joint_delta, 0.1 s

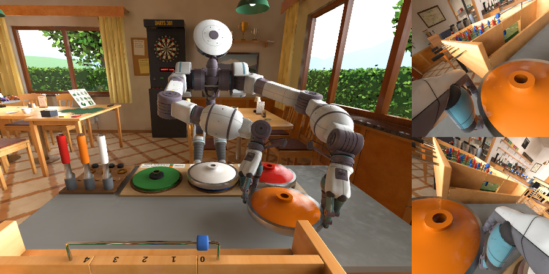R joints 107 5 -96 74 -137 91 -59, 841 137 73, 10 9 -99, 71 -70 1, 32, tips 5 26 151, 20 102 155, 9 55 79. L joints 102 43 -81 58 93 -45 -8, 959 345 77, -5 -12 -99, -94 34 1, 29, tips 11 -29 152, 20 -103 155, 9 -56 79. Torso joints 406. Base. Camera 1502 -50 505, -96 1 -29, 1 100 1

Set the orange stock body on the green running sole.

R512549507568500507509485t516509501i502480498m500500500 L514492484557497496532485t511494500i503522498m500501501 T501 B500500500
